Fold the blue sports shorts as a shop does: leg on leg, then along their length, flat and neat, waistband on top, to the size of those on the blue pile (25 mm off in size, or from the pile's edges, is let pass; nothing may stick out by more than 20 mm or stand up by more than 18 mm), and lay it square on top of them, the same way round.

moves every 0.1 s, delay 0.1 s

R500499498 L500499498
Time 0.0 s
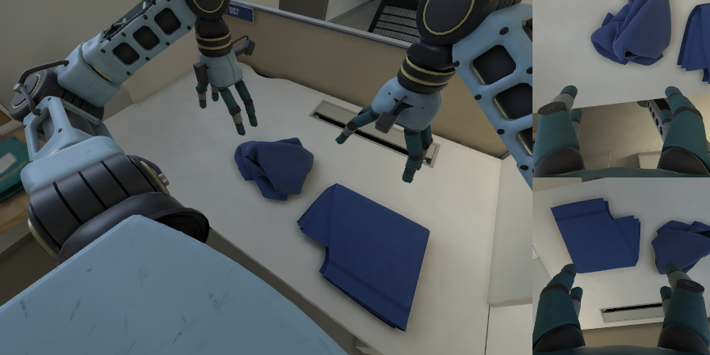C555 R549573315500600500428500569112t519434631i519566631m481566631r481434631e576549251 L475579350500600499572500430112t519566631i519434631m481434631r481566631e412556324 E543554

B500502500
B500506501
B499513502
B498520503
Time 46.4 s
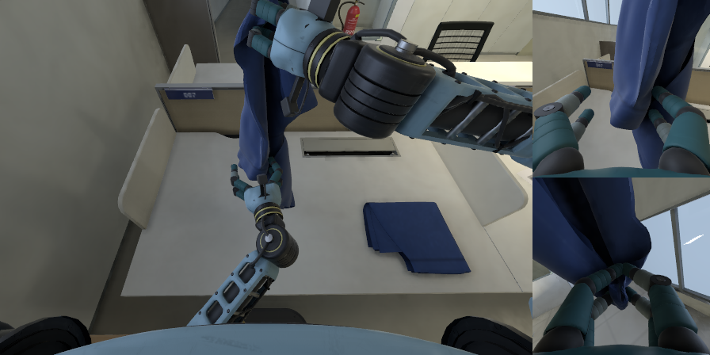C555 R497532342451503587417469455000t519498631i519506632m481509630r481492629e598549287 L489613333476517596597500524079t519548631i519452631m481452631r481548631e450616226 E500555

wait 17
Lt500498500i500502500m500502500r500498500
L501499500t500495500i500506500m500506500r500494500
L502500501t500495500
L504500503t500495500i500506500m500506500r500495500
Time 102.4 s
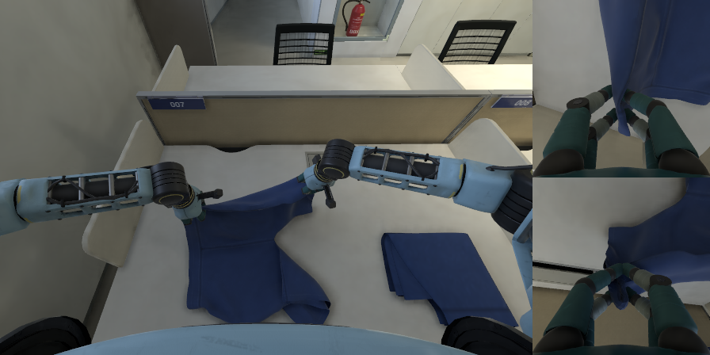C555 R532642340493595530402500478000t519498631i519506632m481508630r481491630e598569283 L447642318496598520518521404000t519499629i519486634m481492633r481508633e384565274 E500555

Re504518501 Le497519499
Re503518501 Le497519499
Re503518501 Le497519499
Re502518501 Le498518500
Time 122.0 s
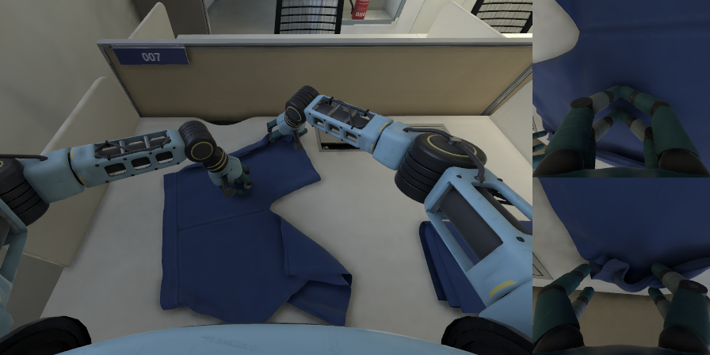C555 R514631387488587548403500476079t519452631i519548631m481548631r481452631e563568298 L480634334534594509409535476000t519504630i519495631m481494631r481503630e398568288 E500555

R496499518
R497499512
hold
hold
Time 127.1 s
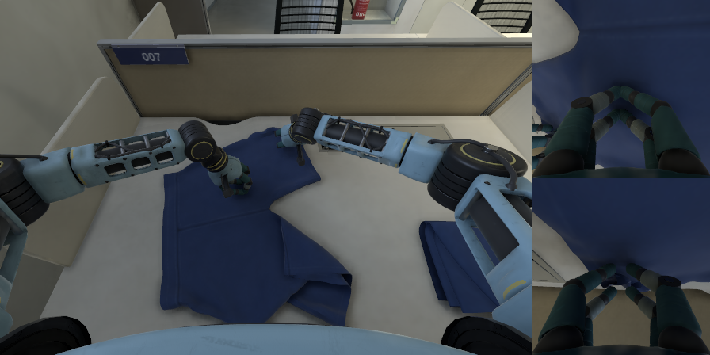C555 R517631379488579560402500481012t519486631i519514631m481514631r481486631e577569295 L480634334534594509409535476000t519504630i519495631m481494631r481503630e398568288 E500555

R502499517
R502499517
R502499518
R501499518
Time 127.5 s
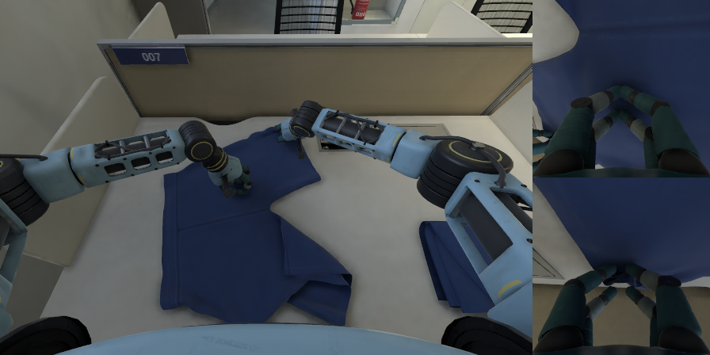C555 R517631385488579560402500481012t519486631i519514631m481514631r481486631e573569296 L480634334533594509409535476000t519504630i519495631m481494631r481503630e398568288 E500555

R502499518
R501499517
R502499517
R502499517
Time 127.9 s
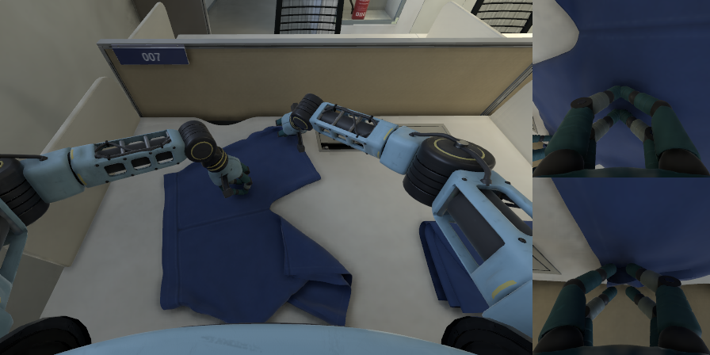C555 R518631392488579560402500481011t519486631i519514631m481514631r481486631e567569298 L480634334534594509409535476000t519504630i519495631m481494631r481503630e398568288 E500555

R502499517
R501500516
R501500511501501500500
hold
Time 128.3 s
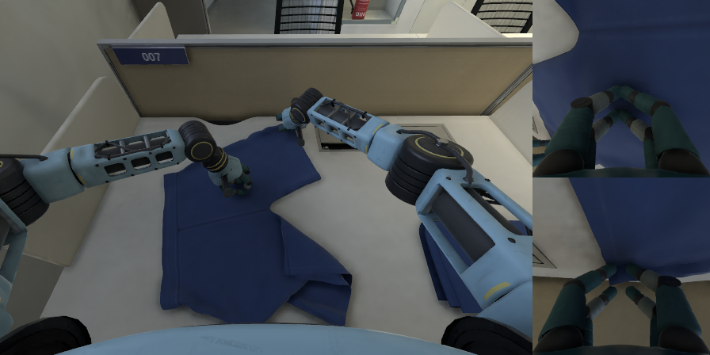C555 R518631398488579560402500481011t519486631i519514631m481514631r481486631e559569298 L480634334533594509409535476000t519504630i519495631m481494631r481503630e398568288 E500555

hold
R501499499
hold
hold
hold
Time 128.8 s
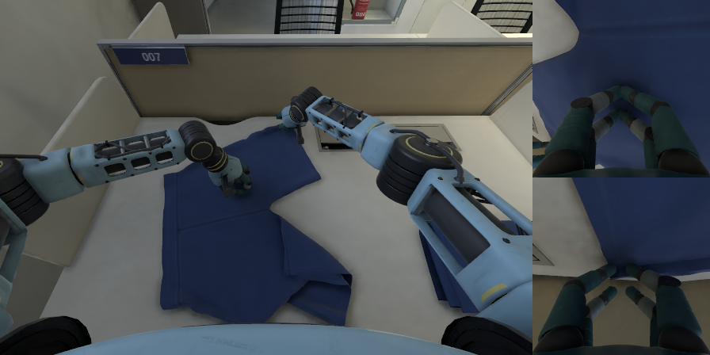C555 R518631399489579561402500482012t519486631i519514631m481514631r481486631e557569299 L480634334534594509409535476000t519504630i519495631m481494631r481503630e398568288 E500555

hold
R501499498
hold
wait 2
R502486493 L496488498
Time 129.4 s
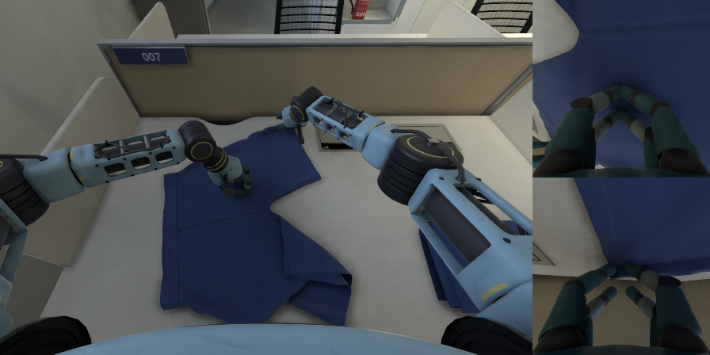C555 R519631399489579561402500482012t519486631i519514631m481514631r481486631e557569299 L480634334534594509409535476000t519504630i519495631m481494631r481503630e398568288 E500555

R505473487e531485502 L492475497500500501500
R510463480498501500500 L487465496501503502500
R512463476495501499500 L485465495502507504500
R510474480 L489475496
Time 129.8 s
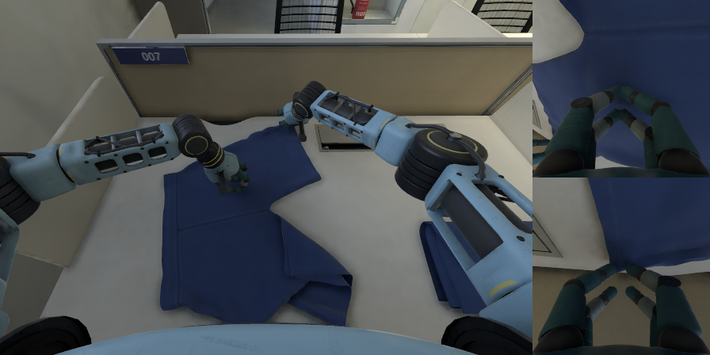C555 R520625396489579561402500482012t519486631i519514631m481514631r481486631e566565298 L478629333533594509409534477000t519504630i519495631m481494631r481503630e396565286 E500555

hold
L498496499
hold
hold
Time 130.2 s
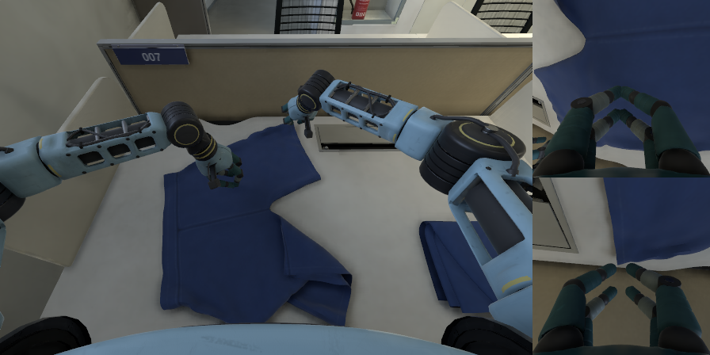C555 R522619392490581558402500483012t519486631i519514631m481514631r481486631e572562298 L475622332531595508407532482000t519504630i519495631m481494631r481503630e394563286 E500555

hold
R507490487497501500500t500488500i500512500m500512500r500488500 L492491496501505502500t500478485i500535471m500534473r500467472
R513481475495502500500t500481500i500519500m500519500r500481500 L484482495501509504500t500497495i500514489m500513490r500489490
R519474465493502499500 L477475493502511505500t500520501i500483499m500485500r500519500e489485493
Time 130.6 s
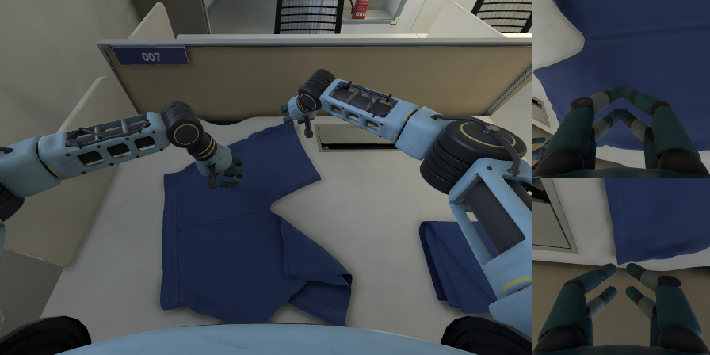C555 R522618391490582557401500483016t519484631i519516632m481516631r481484631e573562298 L474622332531595508407531483000t519504630i519495631m481494631r481503630e394562285 E500555

R521472461492502499500 L476474492502512506500t500527502i500471501m500474501r500530501e488483492
R522473460492502498500 L475475491502512506500i500472502
R522474459491503499500 L474476491502513506500m500483501
R522476459491503499500 L473477492501513506500r500507500
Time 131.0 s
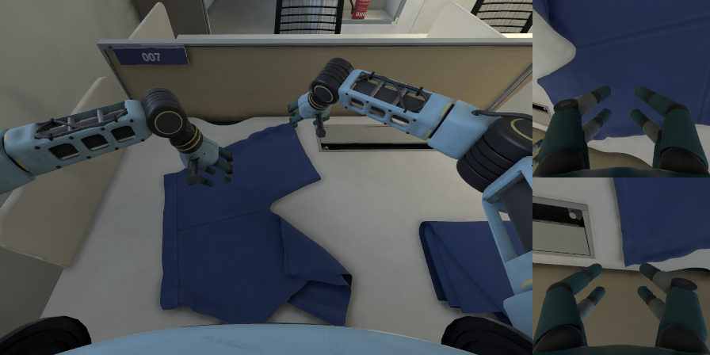C555 R529610379492586551401500485049t519467631i519532631m481532631r481468631e584557294 L466614330526596507404526497038t519529631i519475631m481475631r481526631e389557282 E500555

R523477458490503499500 L474478491501512506500
R523480458490503498500 L474479491501511506500
R524482457490503499500 L474481490500509506500
R524486456489504499500 L473483490499508506500
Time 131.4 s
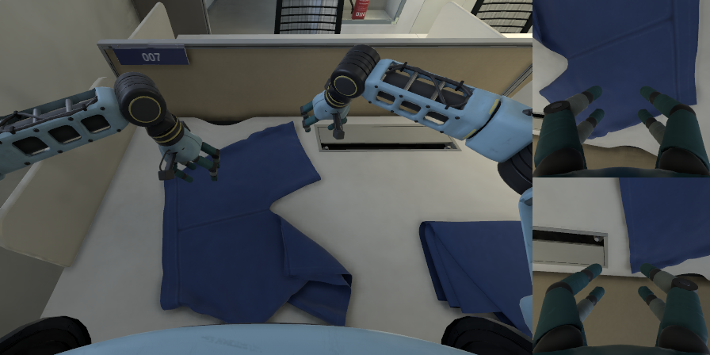C555 R536602365495590543401500489049t519467631i519533631m481533631r481467631e594554289 L457607327521598506403520511049t519532631i519467631m481467631r481532631e385554278 E500555

R524488455489504499500e523490482 L473485490499508507500
R524488455489504499500 L473486490499508507500
R524489454489504499500 L473487490499508507500
R524489454488504499500 L473488489498507506500
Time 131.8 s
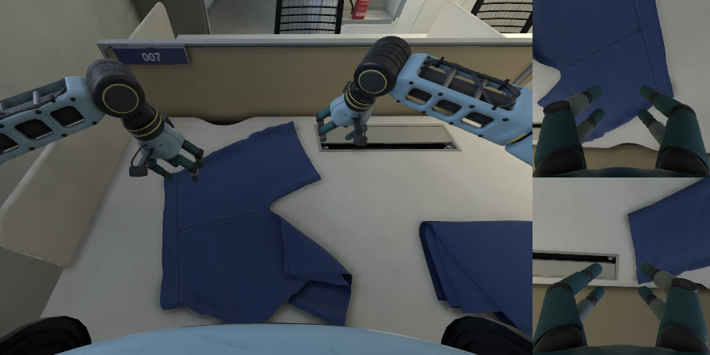C555 R544598351497594533400499493049t519467631i519533631m481533631r481467631e603551283 L448602325514599504403513520049t519532631i519467631m481467631r481532631e381551274 E500555

R525490454488504499500 L473487489499507506500
R525490455488504499500 L473487490499507506500
R525490455489504499500 L473487490499508507500
R524490455489504499500 L474487490499508507500
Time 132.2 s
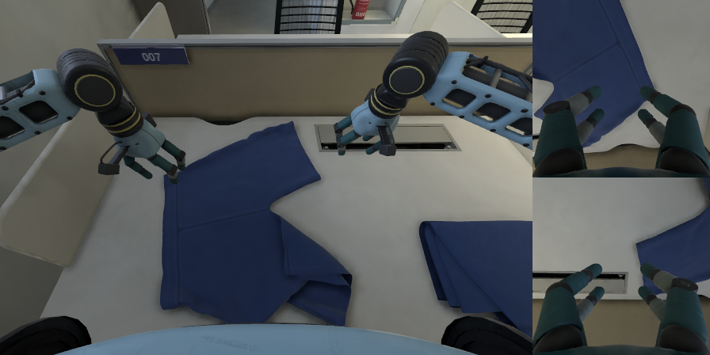C555 R552594336499598521400500498049t519467631i519533631m481533631r481467631e610549275 L439598322508600502404507528049t519532631i519467631m481467631r481532631e378550269 E500555

R523490456489504500500 L475488490499507507500
R517493468 L482491492499505505500
hold
hold
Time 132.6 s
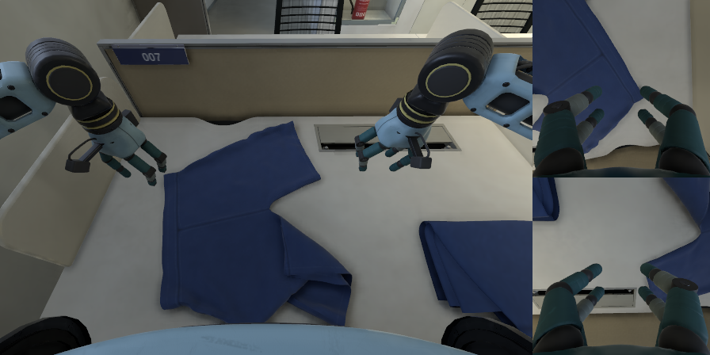C555 R559591322500599511400499502049t519467631i519533631m481533631r481467631e616548266 L430594319501600501407501536049t519532631i519467631m481467631r481532631e376549265 E500555

hold
R500500499499500499500
hold
hold
